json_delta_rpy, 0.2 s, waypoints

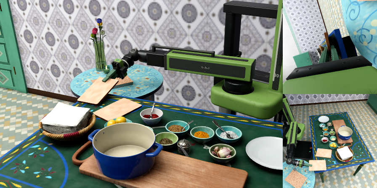R 444 -591 53, 94 1 -33, -33 -1 -94, 12. Camera 1572 763 800, -65 -63 -43, -67 74 -5

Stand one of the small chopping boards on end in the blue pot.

{"arm": {"position": {"x": 0.0, "y": 0.0, "z": 40.0}, "rotation": {"roll": 0.2, "pitch": 2.4, "yaw": -0.1}, "grip": 0.00}}
